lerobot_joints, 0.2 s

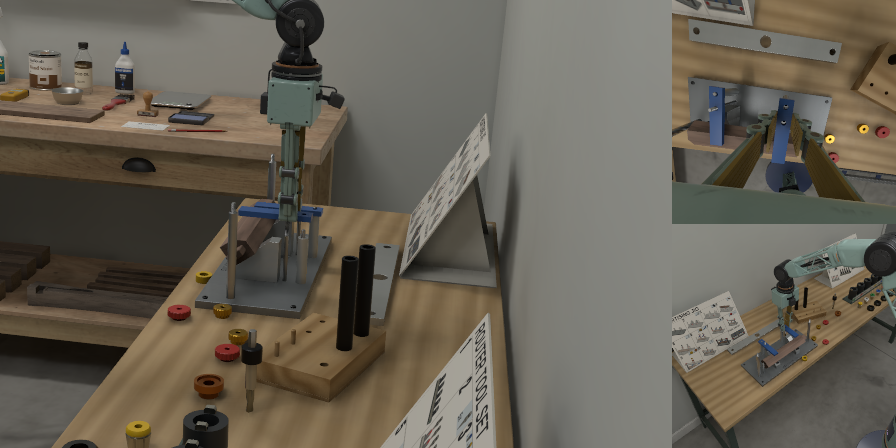R joints 12 33 89 0 58 11, 827 -166 1014, 0 0 -100, -39 -92 -1, 27. Torso joints 13. Camera 386 -1909 1558, 28 91 -30, 96 -27 6
{"j1.pos": 11.9, "j2.pos": 32.8, "j3.pos": 89.1, "j4.pos": 0.4, "j5.pos": 58.0, "j6.pos": 10.9, "grip.pos": 15, "t1.pos": 13.0}

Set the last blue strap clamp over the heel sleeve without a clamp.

{"j1.pos": 12.0, "j2.pos": 33.2, "j3.pos": 89.5, "j4.pos": 0.3, "j5.pos": 57.2, "j6.pos": 10.8, "grip.pos": 0, "t1.pos": 13.1}
